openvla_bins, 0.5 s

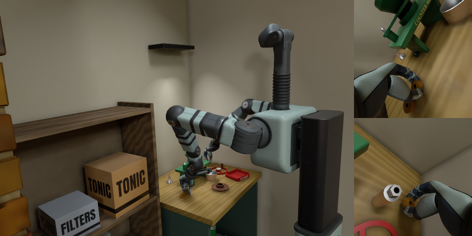R 208 287 1694, 5 98 17, -48 -12 87, 19, tips 12 23 105, 21 54 106, 5 56 105, -8 36 47. L 55 381 1338, 3 98 18, 54 13 -83, 19, tips 12 -22 104, 20 -52 105, 5 -56 105, -9 -36 47. Base. Camera 639, -5 -98 -18

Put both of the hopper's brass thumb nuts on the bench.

129 143 131 130 136 130 15 128 128 128 128 128 128 128 128 128 128 128 128 128 129 128 128 128 128 15 128 128 128 128 128 128 128 128 128 128 128 128 128 128 128
